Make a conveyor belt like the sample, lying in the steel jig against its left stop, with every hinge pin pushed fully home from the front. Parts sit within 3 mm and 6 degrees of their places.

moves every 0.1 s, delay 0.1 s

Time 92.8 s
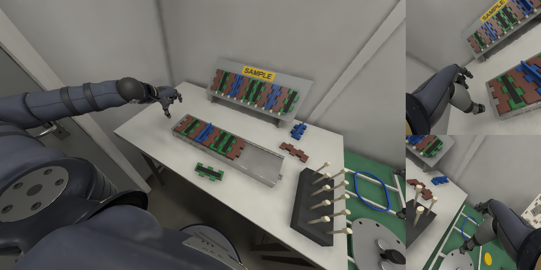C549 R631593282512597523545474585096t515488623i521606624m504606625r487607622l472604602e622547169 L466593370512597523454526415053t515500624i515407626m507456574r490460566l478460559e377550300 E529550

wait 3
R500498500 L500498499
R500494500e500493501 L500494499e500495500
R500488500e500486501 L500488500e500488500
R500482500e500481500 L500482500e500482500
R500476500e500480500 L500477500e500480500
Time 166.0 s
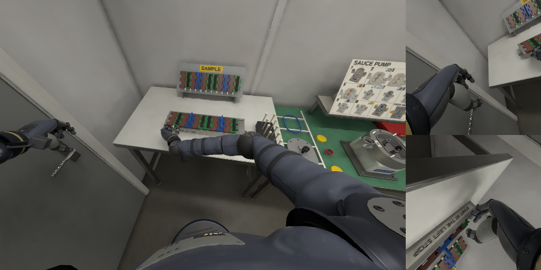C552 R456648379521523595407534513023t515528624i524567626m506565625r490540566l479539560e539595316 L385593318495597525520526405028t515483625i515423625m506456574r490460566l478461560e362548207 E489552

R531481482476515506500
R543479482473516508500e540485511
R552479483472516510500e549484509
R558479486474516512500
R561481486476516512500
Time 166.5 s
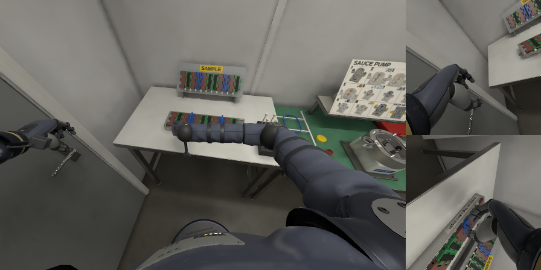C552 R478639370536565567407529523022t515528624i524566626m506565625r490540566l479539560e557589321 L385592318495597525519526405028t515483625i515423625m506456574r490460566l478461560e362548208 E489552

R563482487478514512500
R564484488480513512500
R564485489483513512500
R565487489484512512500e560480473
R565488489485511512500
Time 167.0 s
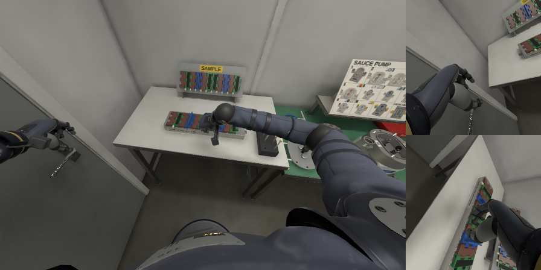C552 R511631362530590530409518537022t515528624i524566626m506565625r490540566l479539560e590583314 L385592318495597526519526405028t515483625i515423625m506456574r490460566l478461560e362548207 E489552

R566488490486510511500
R566489490487510511500
R566490490489509512500
R566491490490509511500
R567492490490509511500
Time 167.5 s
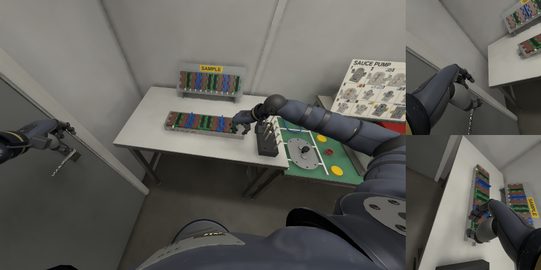C552 R545625355513599504413509549022t515528624i524566626m506565625r490540566l479539560e618570294 L385593318495597525519526405028t515483625i515423625m506456574r490460566l478461560e361548207 E489552

R566493490491508511500
R565495491492507510500
R562497492493506509500
R558500492494505508500
R546503493496504505500
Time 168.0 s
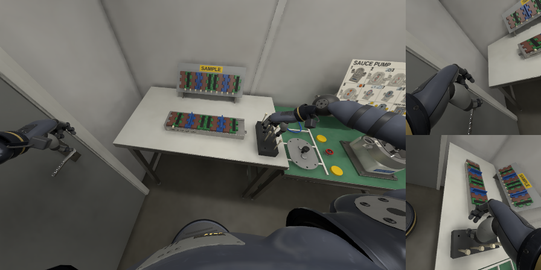C552 R579623350494599489420501559022t515528624i524566626m506565625r490540566l479539560e631555274 L385593318495597526519526405028t515483625i515423625m506456574r490460566l478461560e361548208 E489552

R532505495498502503500
R519505497499501502500
R509504498
R503502499
hold
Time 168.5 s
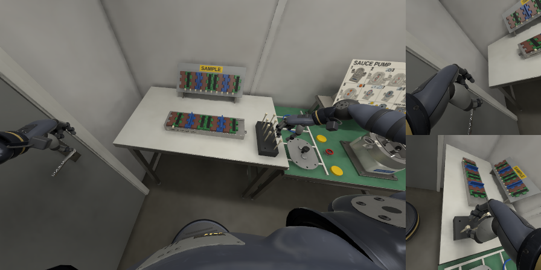C552 R592625348489598487421499562022t515528624i524566626m506565625r490540566l479539560e632551270 L385593318495597525520526405028t515483625i515423625m506456574r490460566l478461560e361548208 E489552

hold
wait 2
R500506500499500500500
R501511500
R501513499
R501512500500500499500
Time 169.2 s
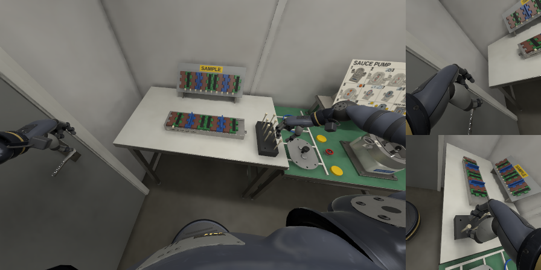C552 R592627348489598486421500562022t515528624i524566626m506565625r490540566l479539560e632552270 L385593318495597525520526405028t515483625i515423625m506456574r490460566l478461560e362548208 E489552

R500509500
R500504500t500503500i499494499m501496500
Rt500504500i499493499m501495500
Ri500494500m500495500
Rt500503500i500496500m500495500
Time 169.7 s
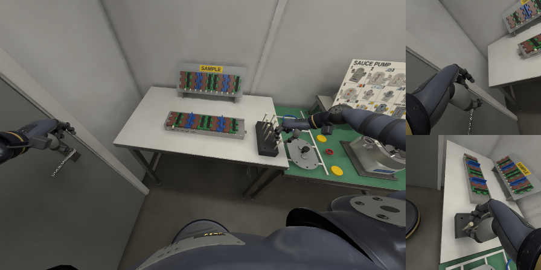C552 R592631348490598486421501562016t515530624i524561625m507562625r490540566l479539560e632553271 L385593318495597525519526405028t515483625i515423625m506456574r490460566l478461560e361548208 E489552

R500500500t500503500i500496500m500495500
Rt500503500i500495500m500495500
Rt500504500i500495500m500495500
Rt500502500i500495500m500495500
Ri500499499m500499499
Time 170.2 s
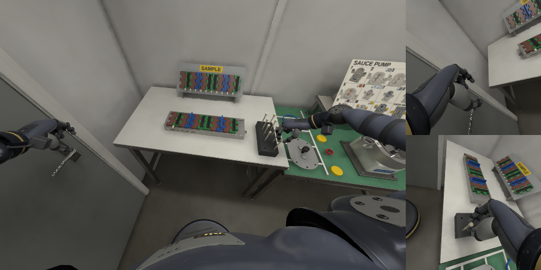C552 R592631348490598486421501562006t515534624i524555626m506555626r490540566l479539560e632553271 L385593318495597525520526405028t515483625i515423625m506456574r490460566l478461560e361548208 E489552

Rt501505498i499498498m500499498r500500498l500500498
Ri499499499r500500497
R500494500t501507498i499497499m500496499l501500497
R500486500t500506499r500500497
R500475499i499496499l501501498
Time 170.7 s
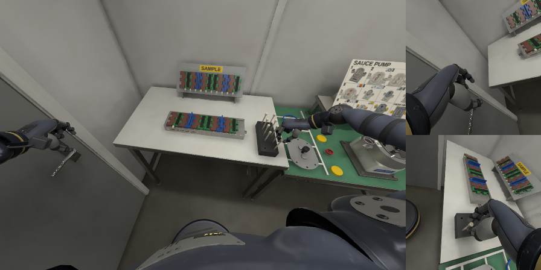C552 R592630348490598486421501562005t515535624i524555625m507555625r490540563l479539558e632553271 L385593318495597525519526405028t515483625i515423625m506456574r490460566l478461560e361548207 E489552

R499468499
R494470501r499501498l500501498
R486477502
R470484505501498498500
R453489506503497496500
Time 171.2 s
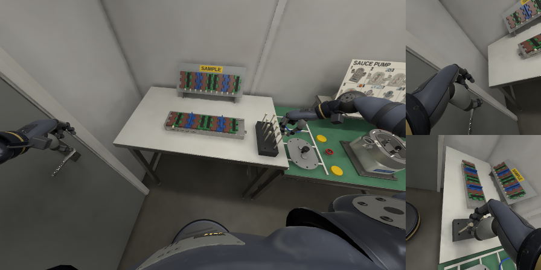C552 R589616349490599486421501562005t515534624i524554626m507554626r490541560l479541555e632549269 L385592318495597526520526405028t515483625i515423625m506456574r490460566l478461560e361548208 E489552

R441493506504495493500
R435495505506494491500
R432497503508493490500e485524534
R432499501509492489500e480523539
R432501500511491488500e473524544
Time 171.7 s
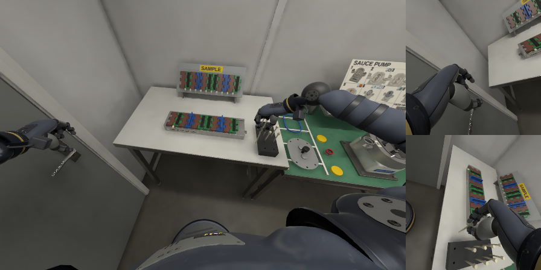C552 R559613351504600495416506554005t515534624i524554626m507554626r490541560l479541555e628559281 L385593318495597525520526405028t515483625i515423625m506456574r490460566l478461560e361548208 E489552

R432505498512491487500
R433507495513490486500
R433509494514489486500
R434513492516488486500
R435516491518487486500
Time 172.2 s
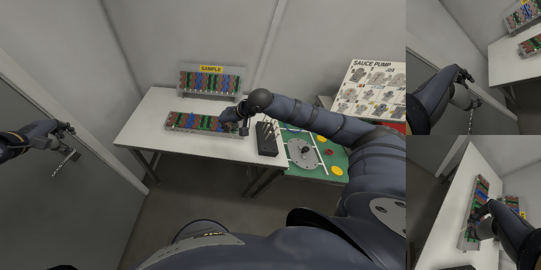C552 R520616350529593523410518540005t515534624i524554626m507554626r490541560l479541555e601576310 L385593318495597525520526405028t515483625i515423625m506456574r490460566l478461560e361548208 E489552

R436520490520486486500e436522531
R438524490522485486500e435520524
R440529490525485486500e436522514
R442534492527484487500e439523505
R446539495528483488500e445523498
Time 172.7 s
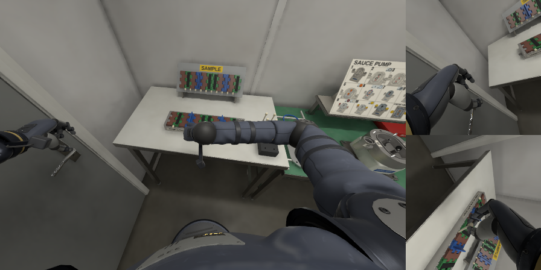C552 R490626347539570560408528526005t515534624i523554626m507554626r490541560l479541555e573585320 L385592318495597525520526405028t515483625i515423625m506456574r490460566l478461560e362548207 E489552

R450543499529482489500e451522493
R455544504527483492500e457521489
R461542509524485494500e462518487
R470533511517489496500
R479523510510493498500i500498499m499496498
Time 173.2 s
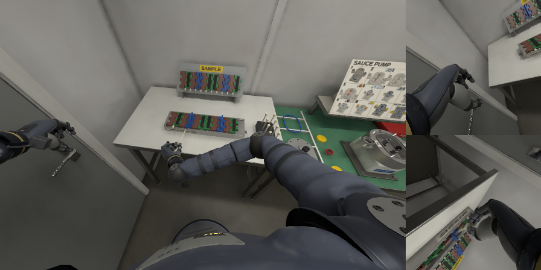C552 R463645348524524594407534515005t515534624i523554626m507554626r490541560l479541555e546597316 L385593318495597525520526405028t515483625i515423625m506456574r490460566l478461560e362548208 E489552

R489514508505497499500
R496509505
hold
hold
hold
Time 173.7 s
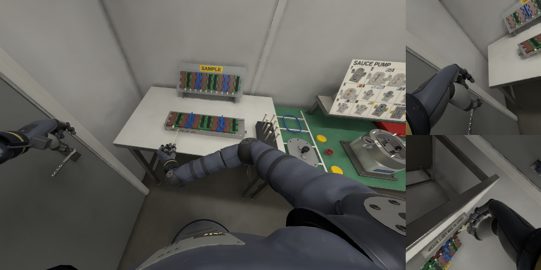C552 R456651351519514597407534513004t515535624i524555625m506554626r490541560l479541555e539600313 L385593318495597525519526405028t515483625i515423625m506456574r490460566l478461560e362548208 E489552

Rm500497499
R500500501
hold
hold
hold
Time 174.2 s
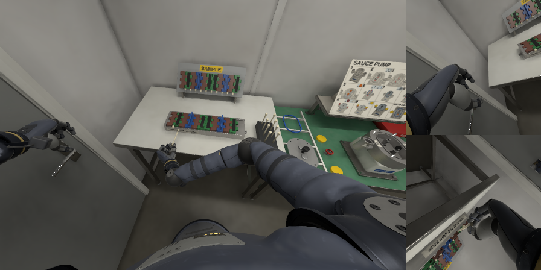C552 R456651352519514597407534513004t515535624i524555625m506554626r490541560l479541555e539599313 L385593318495597525520526405028t515483625i515423625m506456574r490460566l478461560e362548208 E489552

R502502501502499500500
R503503503504499499500
R503503505504500499500
R502502506503500500500
R502502506
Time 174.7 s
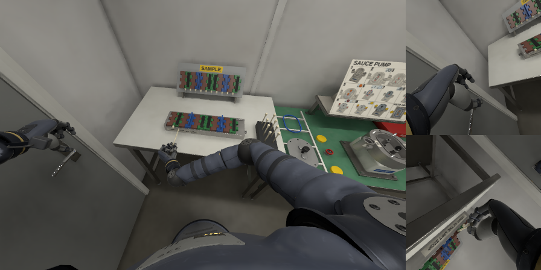C552 R457652353518509598407534514004t515535624i524555625m506554626r490541560l479541555e539600312 L385593318495597525520526405028t515483625i515423625m506456574r490460566l478461560e361548208 E489552

R502501507
R501499507
R501499508
hold
R501500502
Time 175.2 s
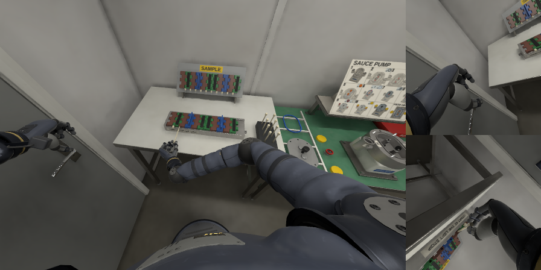C552 R457652357518509598407534514004t515535624i524555625m506554626r490541560l479541555e540600313 L385593318495597525520526405028t515483625i515423625m506456574r490460566l478461560e362548208 E489552

hold
hold
R501500507t500507498i499496499m500496498
R502500515t501511497i499495499m499494497r500501499l500500499
R505500527r500501498l500500498
R506500535r500501497e501490508
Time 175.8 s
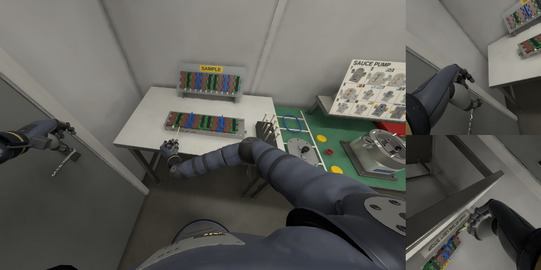C552 R458653360518509598407534514004t515535624i524554626m506554626r490541560l479541554e540599313 L385593318495597525520526405028t515483625i515423625m506456574r490460566l478461560e362548208 E489552

R507500539t500511496i498494498m500494497l500501498e499489508
R506499537i498493497r500501498l500501498
R506500530t500510497m500497499
R504501521t500508498i499495498m500498499
R502501510t500503500i499498500m500499500l500500501
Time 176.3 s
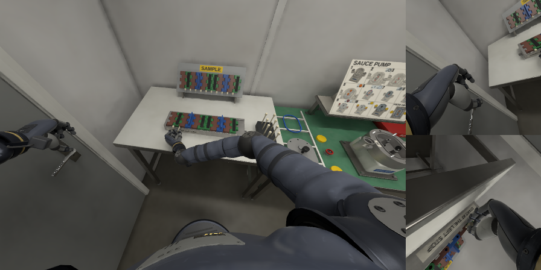C552 R460652379518508598407534514002t515536624i524554626m506552625r490543557l478542551e540595316 L385592318495597526520526405028t515483625i515423625m506456574r490460566l478461560e362548208 E489552

R501501503t500499500i500501501m500501500r500499501
Rt500498500i500503500m500502500
Rt500497500i500504500m500504500
Rt500496500i500505500m500505500
Rt500492499i499510499m500513500r500499504l501498503
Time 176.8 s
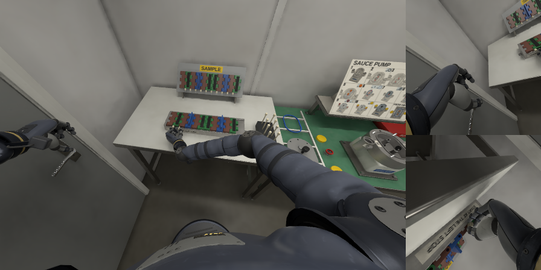C552 R461652381518509598407534514006t515534625i524557626m506553625r490542557l478542552e539594316 L385593318495597525520526405028t515483625i515423625m506456574r490460566l478461560e362548208 E489552

Rt500495500i499507499m500513500l501499503
Rt500498500m501508500l501497504
Rr500500502l501498503
Rm500499501r500500502l501499503
R499500496r500500502
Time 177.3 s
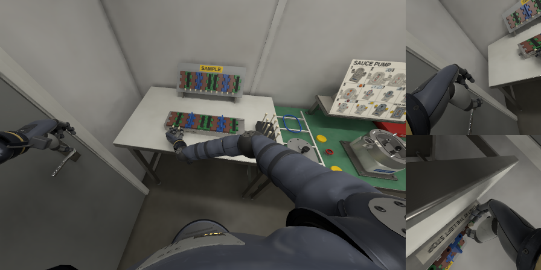C552 R461652381518509598407534514023t515528624i523566625m507566625r490541562l479538557e539594316 L385593318495597525520526405028t515483625i515423625m506456574r490460566l478461560e362548208 E489552

R499500492r500500502
R501498490r500500502l500500501
R503496491r500500502l500500501
R506493494l500500501
R508491497
